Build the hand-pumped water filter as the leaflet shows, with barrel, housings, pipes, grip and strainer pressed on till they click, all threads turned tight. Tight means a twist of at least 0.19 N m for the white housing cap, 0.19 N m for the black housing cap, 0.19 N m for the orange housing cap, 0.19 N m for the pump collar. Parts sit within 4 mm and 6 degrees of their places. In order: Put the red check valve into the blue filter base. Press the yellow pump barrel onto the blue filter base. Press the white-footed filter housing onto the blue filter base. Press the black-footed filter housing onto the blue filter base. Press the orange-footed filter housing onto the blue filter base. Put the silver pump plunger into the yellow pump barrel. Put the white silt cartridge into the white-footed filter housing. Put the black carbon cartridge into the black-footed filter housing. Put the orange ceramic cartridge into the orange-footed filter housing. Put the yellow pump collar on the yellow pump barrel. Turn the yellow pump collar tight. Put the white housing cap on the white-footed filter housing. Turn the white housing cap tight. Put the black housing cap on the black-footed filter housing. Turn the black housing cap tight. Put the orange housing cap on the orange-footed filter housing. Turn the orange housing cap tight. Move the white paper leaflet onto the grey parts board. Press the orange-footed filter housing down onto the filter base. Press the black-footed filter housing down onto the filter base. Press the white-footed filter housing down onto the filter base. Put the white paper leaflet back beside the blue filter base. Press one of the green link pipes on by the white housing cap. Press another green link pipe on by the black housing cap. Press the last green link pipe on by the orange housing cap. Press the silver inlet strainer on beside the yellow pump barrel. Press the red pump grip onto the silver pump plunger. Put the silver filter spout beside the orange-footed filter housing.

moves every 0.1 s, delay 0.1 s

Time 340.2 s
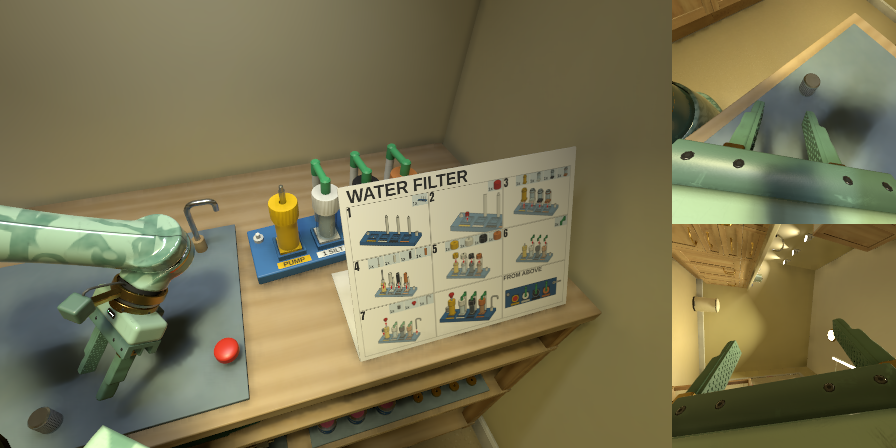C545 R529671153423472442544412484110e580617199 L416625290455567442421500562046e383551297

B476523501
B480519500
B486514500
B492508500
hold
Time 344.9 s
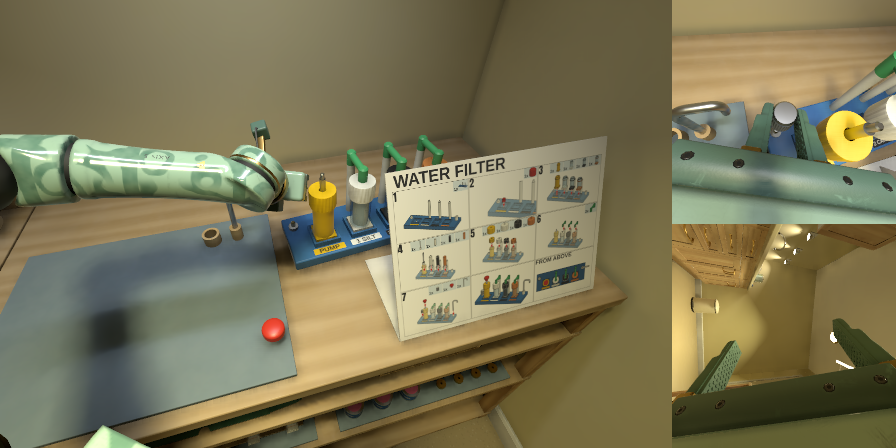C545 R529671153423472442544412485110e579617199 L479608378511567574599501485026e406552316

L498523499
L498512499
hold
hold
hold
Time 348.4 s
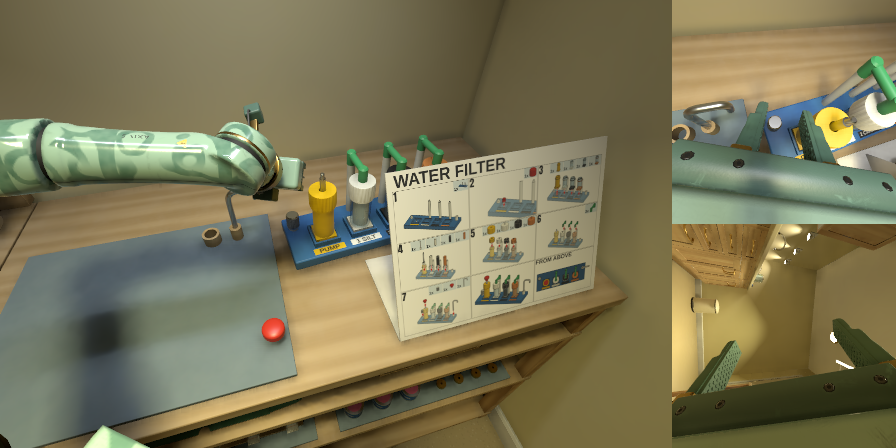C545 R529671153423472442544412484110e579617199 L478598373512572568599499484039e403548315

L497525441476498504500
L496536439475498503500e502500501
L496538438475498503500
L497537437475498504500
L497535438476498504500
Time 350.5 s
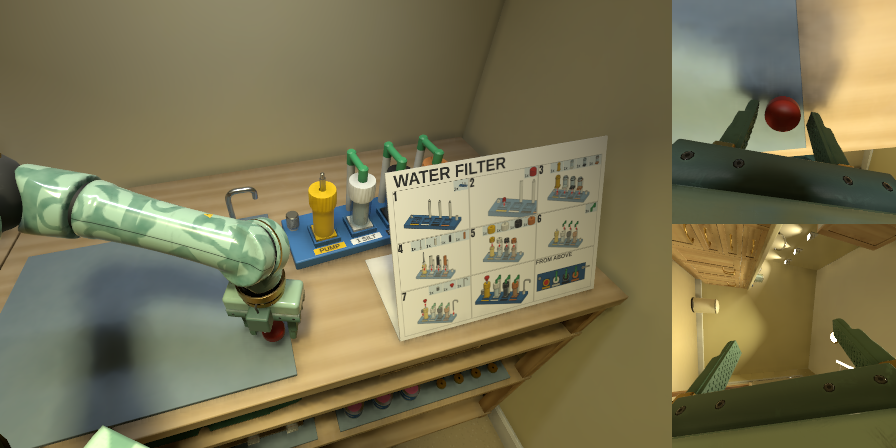C545 R529671153423472442544412484110e580616199 L475636315499600500600500491058e407557316

hold
hold
L500500500500500500470
hold
hold
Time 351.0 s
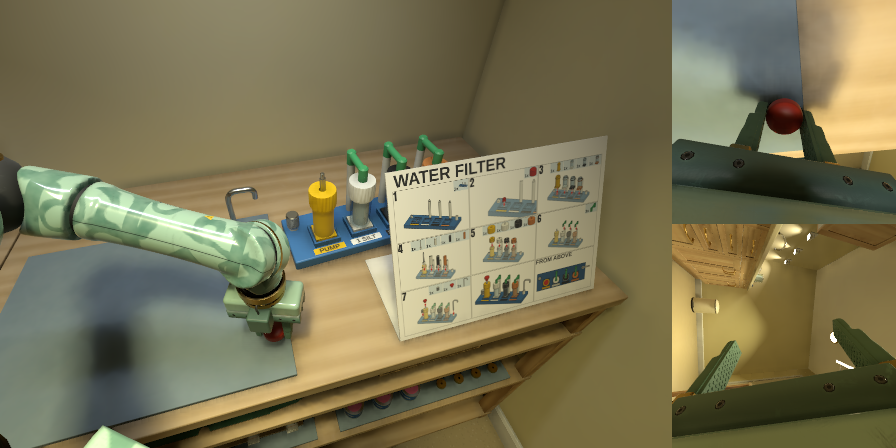C545 R529671153423472442544412484110e580616199 L475637316500600500600500491038e407557316

hold
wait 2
L501488502
L503475507500501500500
L508466519
L512462530500501500500
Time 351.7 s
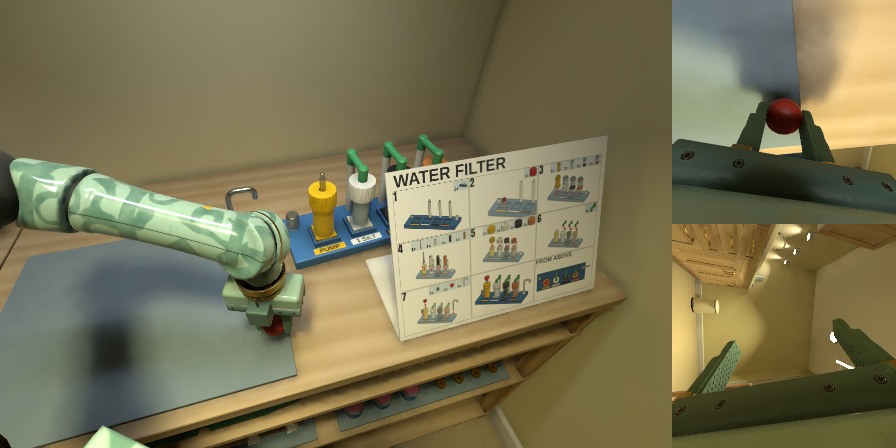C545 R529671153423472442544412484110e580616199 L476632317500600500600500491037e407555316

L514459537500502500500
L515458540
L516458541500502500500
L515458541
L515458540500501500500e522478508
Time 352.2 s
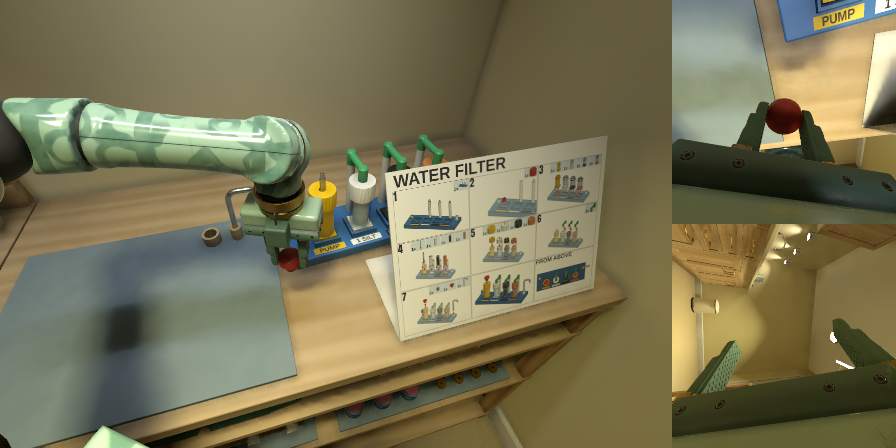C545 R529671153423472442544412484110e580616199 L485607339500600500599500487037e416541322

L515458541500502500500e527477508
L515459541501502500500
L515462540501502500500
L513473536
L512484532501501500500
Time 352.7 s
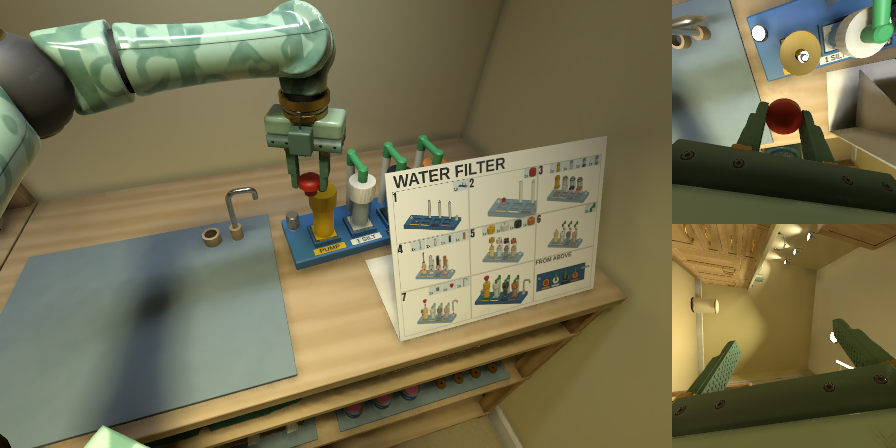C545 R529671153423472442544412484110e579617199 L493586362500600499599500484037e432531325

L509493525
L506498518
L503500510
hold
hold
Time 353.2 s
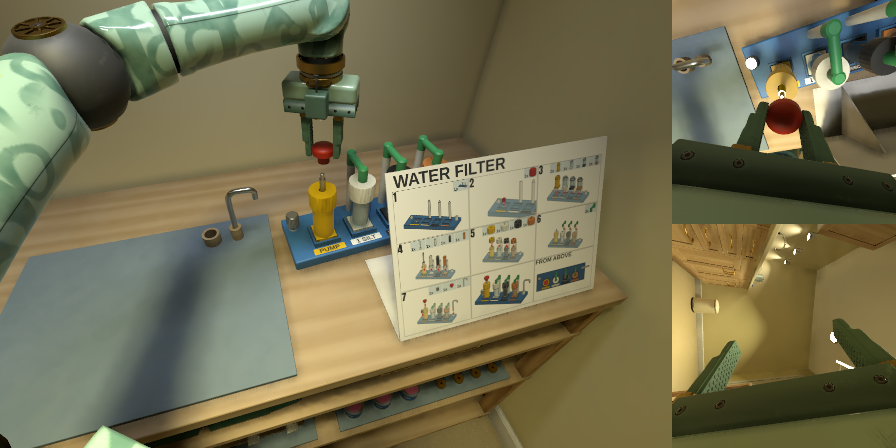C545 R529671153423472442544412484110e579617199 L497583372500600500599500483037e440532326

hold
L499500500500501500500
L499502500
L499508500499500500500
L498514500
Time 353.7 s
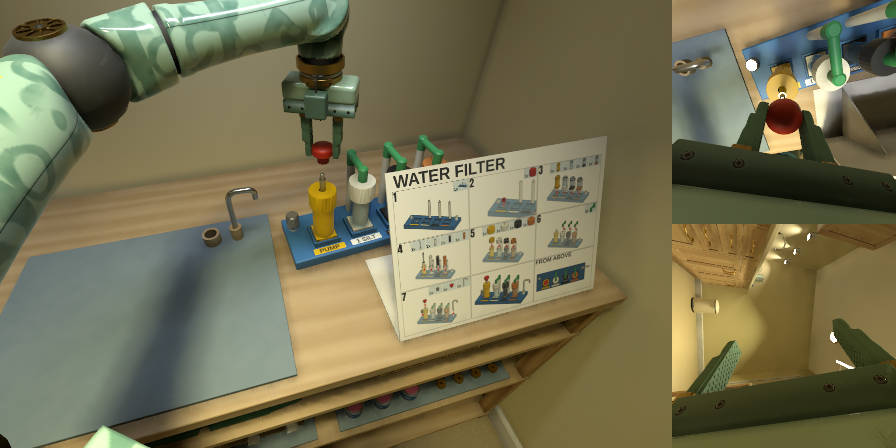C545 R529671153423472442544412484110e579617199 L497583372500600500598500482037e440532326

L498514500
L499510500
L500508499
L500507499
L500507500
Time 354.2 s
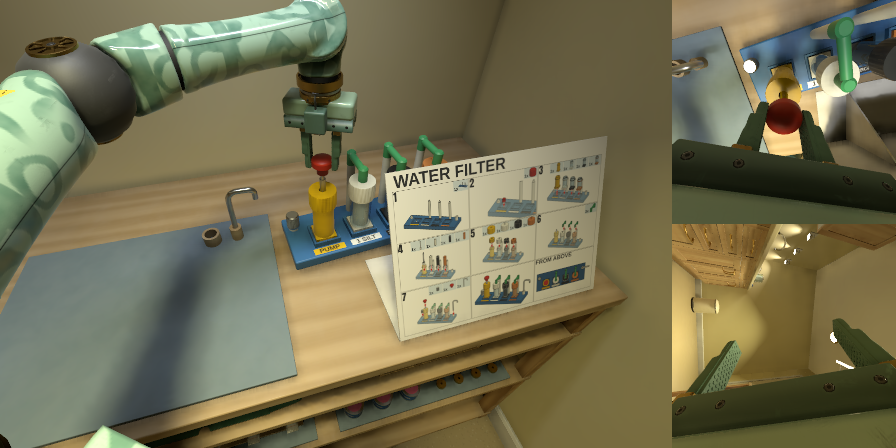C545 R529671153423472442544412484110e579617199 L496590372500600499598500483037e440536327

L500507500
L500507499
L500507499
L499510499
L499513500
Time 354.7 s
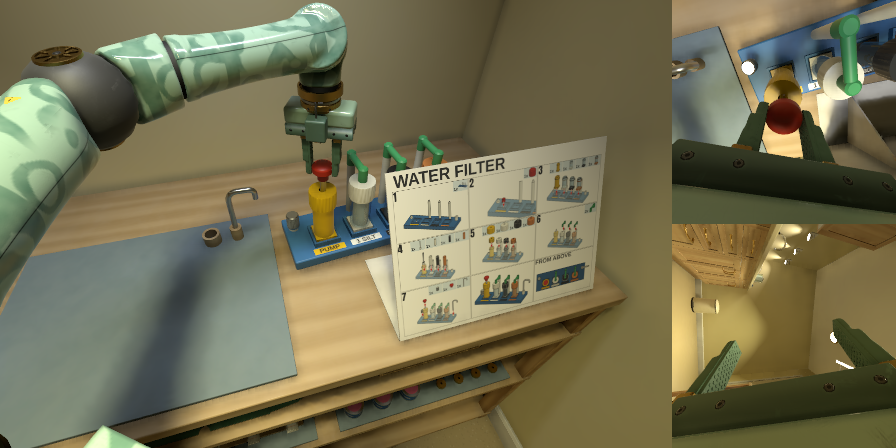C545 R529672153423472442544412484110e579617199 L496593372500600500598500483037e440538327

hold
L499514500
hold
hold
L499516500
L499518500
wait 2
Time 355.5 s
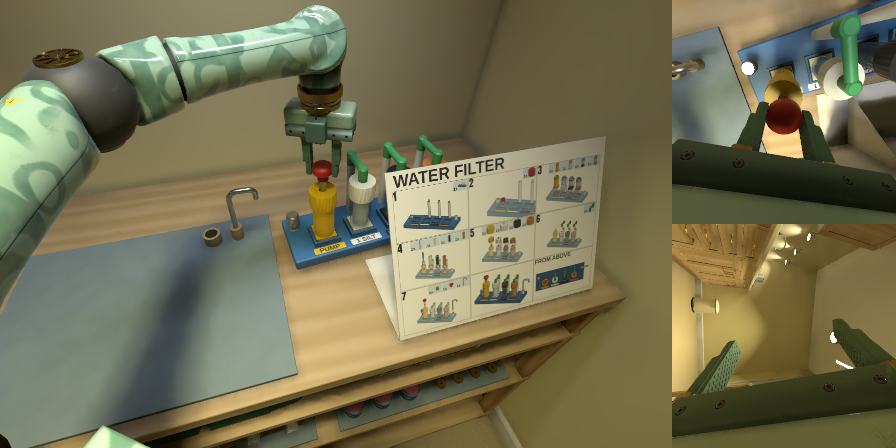C545 R529672153423472442544412484110e579617200 L496593373500600501598500483037e440538328

L500509500
L499502500499501500513
L499500500500501500500
hold
hold
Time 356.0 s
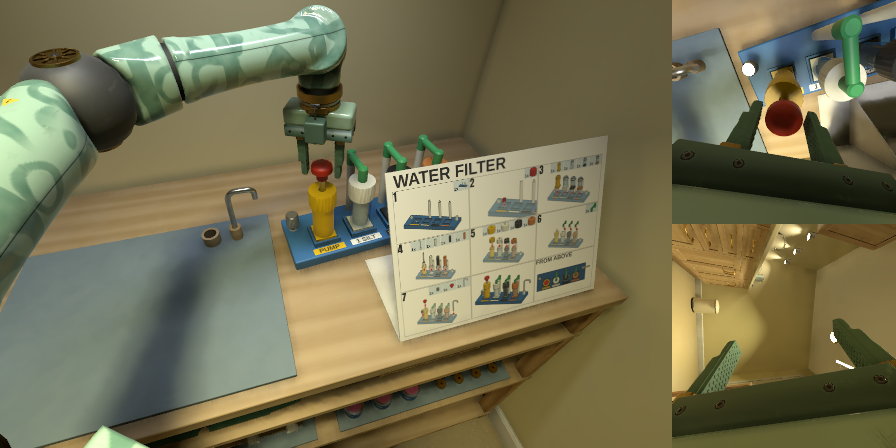C545 R529671153423472442544412484110e579616199 L496593372500600501598501482050e439538327

L501498499
L501494500
L499486500500499500500e501489500
L496474500500495500500e498482498
L491468500500488499500e494481498
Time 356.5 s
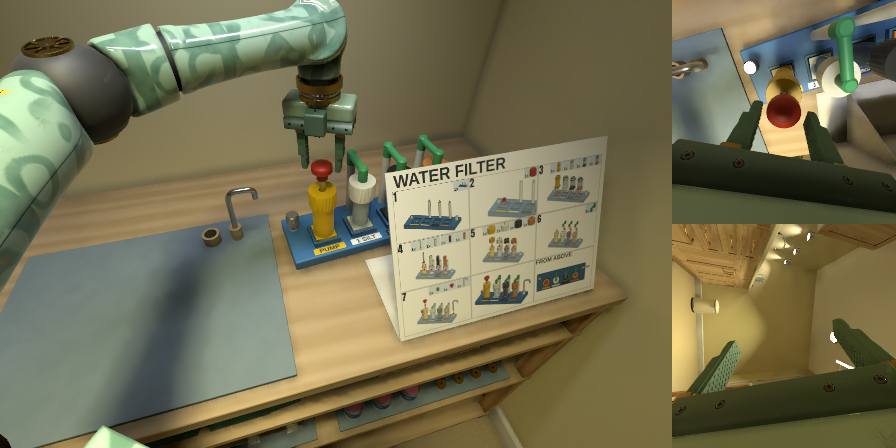C545 R529671153423472442544412485110e579616199 L496588372500600500599501483050e439535327

L482478501500476498500e483485496
L473492503500464497480e473490494
L469500504500459496500e470493494
L469504503501458496500
L469510503502457497500
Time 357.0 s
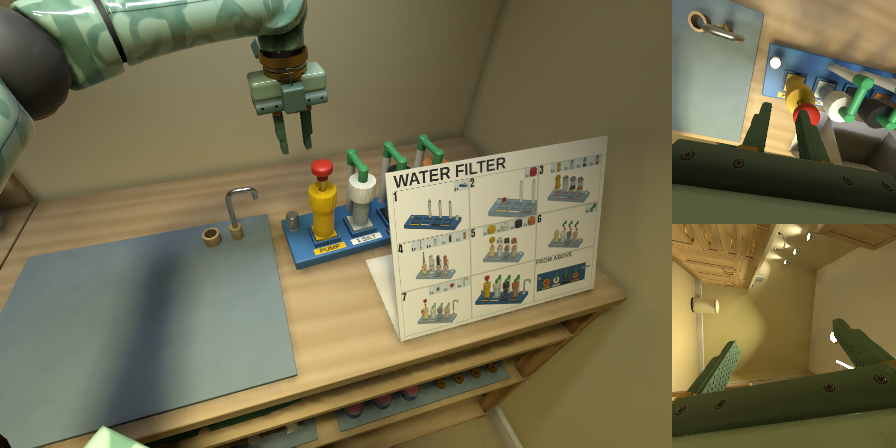C545 R529671153423472442544412484110e580616199 L483581373504600502591495541030e429528324

L468516503502458498500
L468520504502458498500
L468521504503458498500
L468521504504458499500e479501491
L469520503504460499500e483500492
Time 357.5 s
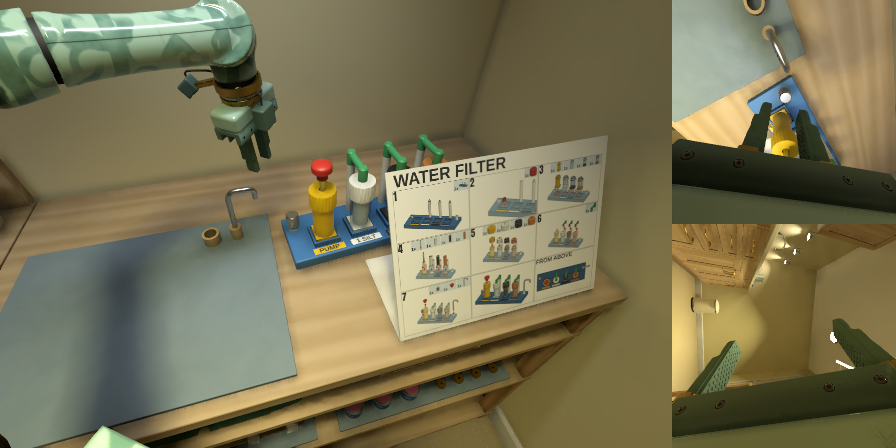C545 R529671153423472442544412484110e580616199 L466591376503599511532489594030e413529319

L473519503503465499500
L477519502502472500500
L485519501501482501500
L493517500501491500500
L498510500501496500500
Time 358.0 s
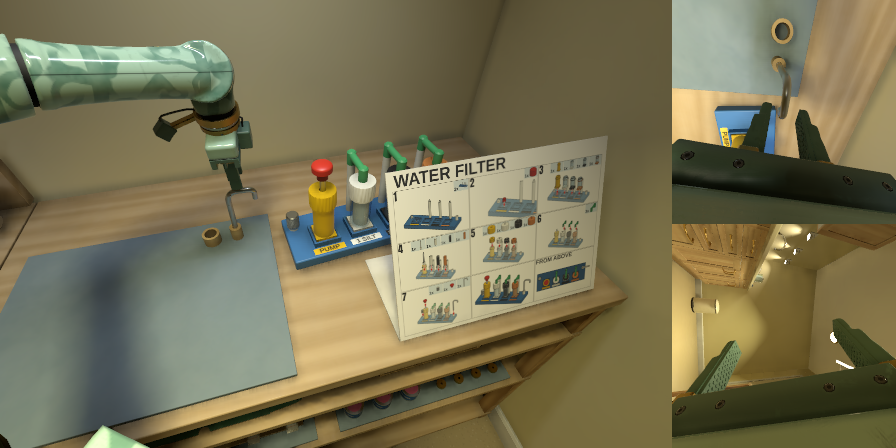C545 R529671153423472442544412484110e580616199 L454602377496599515480485597030e407531317

L499503500500499500500
hold
hold
L503504502501498501500
L505509505501495502500
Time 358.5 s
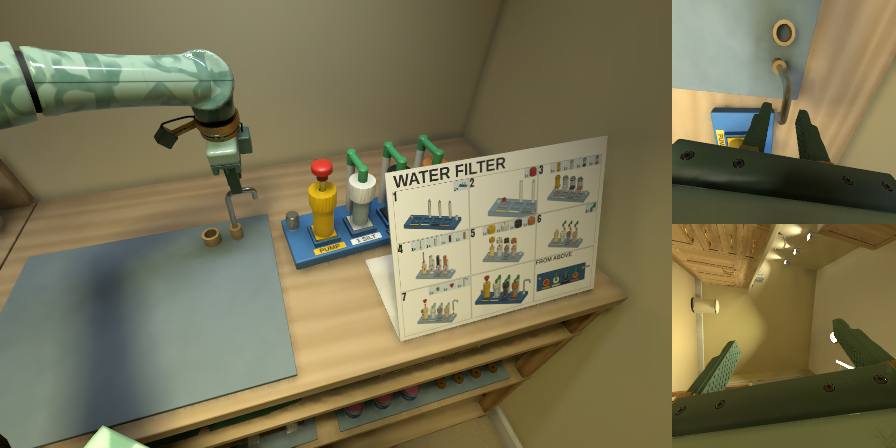C545 R529671153423472442544412484110e580616199 L453604377496599515478484596030e407533317

L503512505
L500513503
L498511501
L499507501
hold
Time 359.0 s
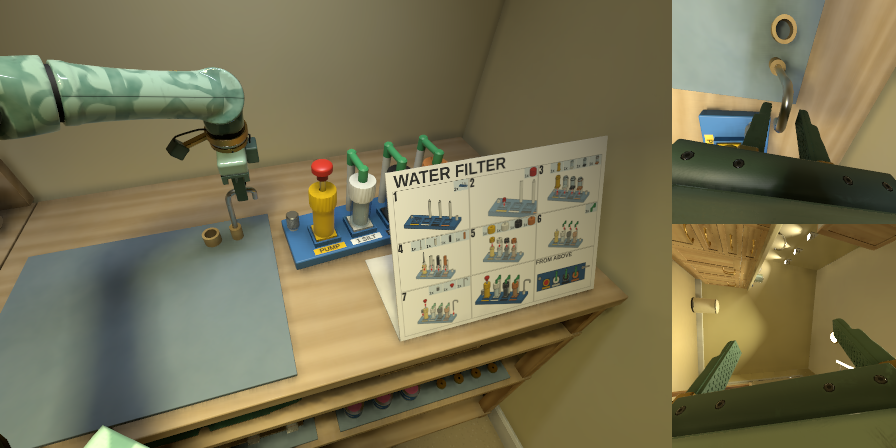C545 R529671153423472442544412484110e580616199 L454610379494599516474483595030e410535319

hold
L500499500500500500470
hold
L500500500
hold
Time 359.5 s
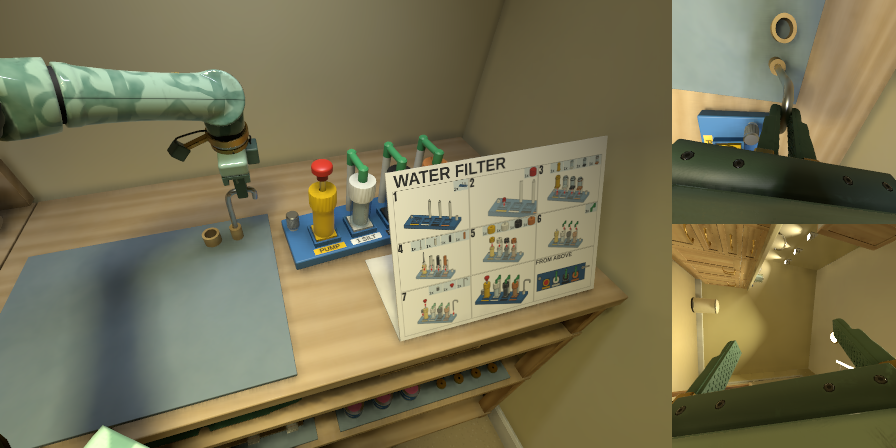C545 R529671153423472442544412484110e580616199 L454611379494599516474483595011e410536319

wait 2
L499496499501500499500
L498492499501500498500
L498487499500500498500
L499484499
L500479500
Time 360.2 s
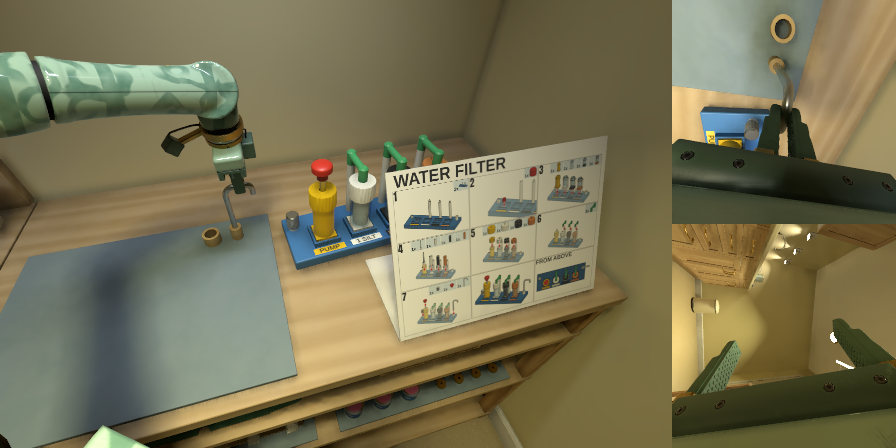C545 R529671153423472442544412484110e580616199 L454606379496599516474483595011e408534318

L501475500
L506471500e504484500
L513466501500499500500
L523460503
L531456504500499500500
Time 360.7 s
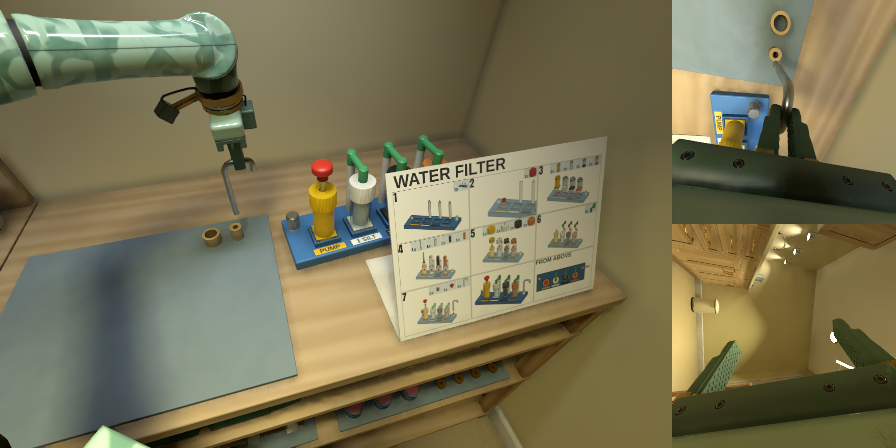C545 R529671153423472442544412484110e579617199 L458591380496599516473483595011e410528318

L535454504500498500500
L535453503
L533457503500499501500
L530460503
L524468502501499500500
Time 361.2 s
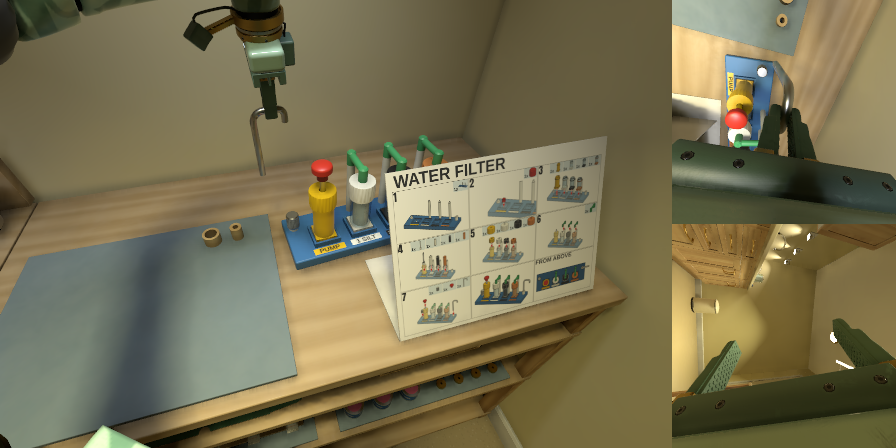C545 R529671153423472442544412484110e579617199 L476566382495599516471483594011e426516321

L518476502
L509488501
L502496500
hold
hold
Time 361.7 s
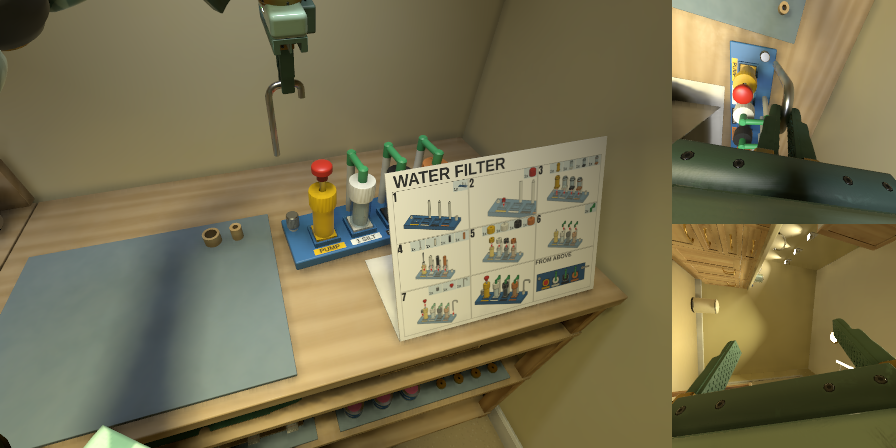C545 R529671153423472442544412484110e579617199 L482558382495598517470483594011e435512321

hold
B502497500
B506493500
B511488500
B516484500
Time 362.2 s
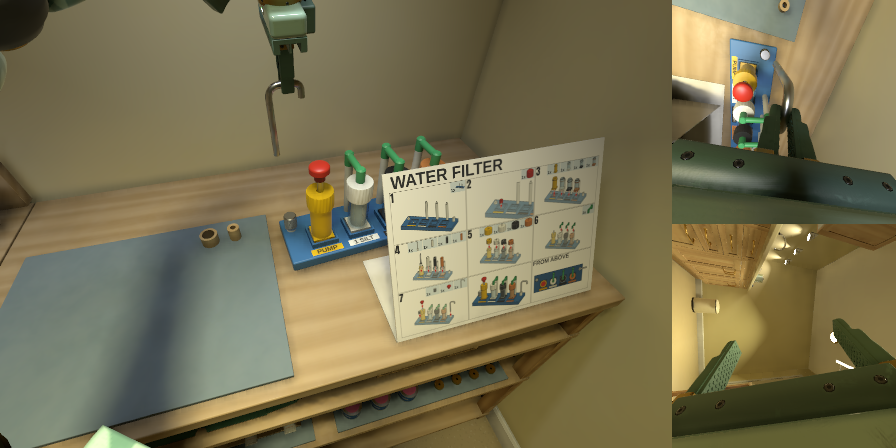C545 R529671153423472442544412484110e580617199 L483558383495598517470482594011e436512321

B520479500
B523475500
B525472500
B527471499
B530468499
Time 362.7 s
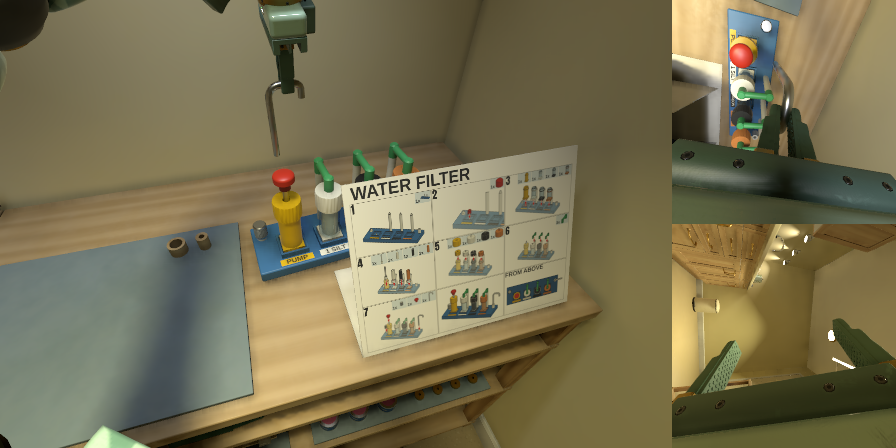C545 R529671153423472442544412484110e577617198 L482558382495598517470482594011e433512320

B531467500
B531466500
B531467499
B530468499
L500500500 B528470500
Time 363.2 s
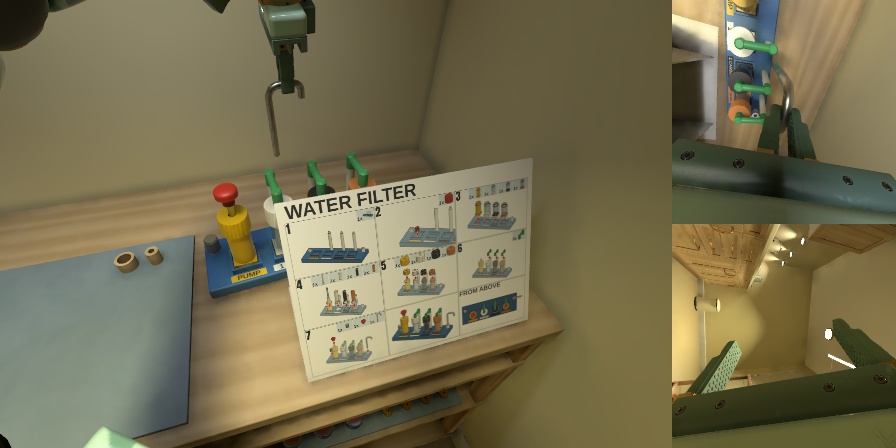C545 R529671153423472442544412484110e579617199 L482558382495598517470482594011e435512321

B526472500
B523475500
B519478500
B516483500
B512488500
